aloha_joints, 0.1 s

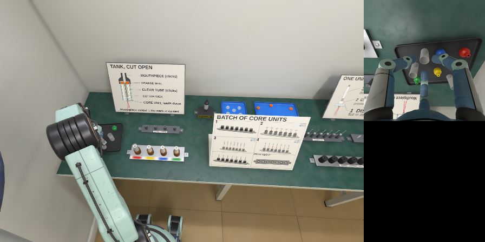R joints -34 31 95 -8 46 -20, 417 294 79, 0 -1 -100, 50 86 -1, 38, tips 0 -27 147, 23 14 147, -23 14 147. Torso joints 218. Base. Camera -31 -171 996, 54 4 -84, 4 -100 -2
[-0.593, 0.546, 1.654, -0.143, 0.807, -0.357, 0.27, 0.000, -0.027, 0.147, 0.023, 0.014, 0.147, -0.023, 0.014, 0.147, 0.218, 0.000, 0.000, 0.000]

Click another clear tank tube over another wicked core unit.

[-0.593, 0.550, 1.654, -0.144, 0.803, -0.357, 0.26, 0.000, -0.027, 0.147, 0.023, 0.014, 0.146, -0.023, 0.014, 0.147, 0.218, 0.000, 0.000, 0.000]
